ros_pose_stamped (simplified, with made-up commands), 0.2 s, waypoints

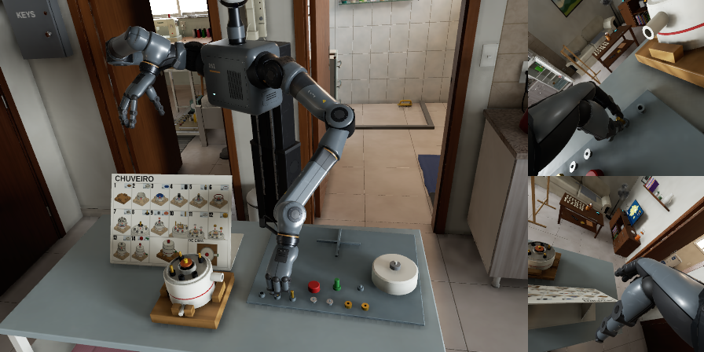R 505 24 1291, 0 0 -100, 100 0 0, 96, tips 17 -13 122, 29 106 123, 6 107 125, -18 107 121. L 522 548 877, 0 0 -100, -93 -36 0, 0, tips 16 -38 123, 24 -55 125, 6 -44 69, -13 -40 61. Camera 1138 1142 1717, -63 -61 -48, -66 74 -8
right_pose: {position: {x: 0.5047, y: 0.0242, z: 1.2908}, orientation: {x: 0.707, y: 0.707, z: 0.000, w: 0.000}}
right_gripper: {position: 0.0960}
right_thumb: {thumb_x: 0.0169, thumb_y: -0.0126, thumb_z: 0.1220}
right_index: {index_x: 0.0291, index_y: 0.1060, index_z: 0.1235}
right_middle: {middle_x: 0.0056, middle_y: 0.1069, middle_z: 0.1246}
right_ring: {ring_x: -0.0180, ring_y: 0.1068, ring_z: 0.1211}
left_pose: {position: {x: 0.5221, y: 0.5484, z: 0.8771}, orientation: {x: -0.824, y: 0.566, z: 0.002, w: 0.002}}
left_gripper: {position: 0.0000}
left_thumb: {thumb_x: 0.0156, thumb_y: -0.0383, thumb_z: 0.1232}
left_index: {index_x: 0.0242, index_y: -0.0554, index_z: 0.1246}
left_middle: {middle_x: 0.0056, middle_y: -0.0442, middle_z: 0.0687}
left_ring: {ring_x: -0.0132, ring_y: -0.0400, ring_z: 0.0609}

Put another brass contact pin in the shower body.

right_pose: {position: {x: 0.5047, y: 0.0240, z: 1.2909}, orientation: {x: 0.707, y: 0.707, z: 0.000, w: 0.000}}
left_pose: {position: {x: 0.5348, y: 0.5380, z: 0.9325}, orientation: {x: -0.828, y: 0.561, z: 0.001, w: -0.001}}
left_thumb: {thumb_x: 0.0183, thumb_y: -0.0479, thumb_z: 0.1200}
left_index: {index_x: 0.0233, index_y: -0.0463, index_z: 0.1204}
left_middle: {middle_x: 0.0056, middle_y: -0.0442, middle_z: 0.0632}
left_ring: {ring_x: -0.0133, ring_y: -0.0410, ring_z: 0.0575}
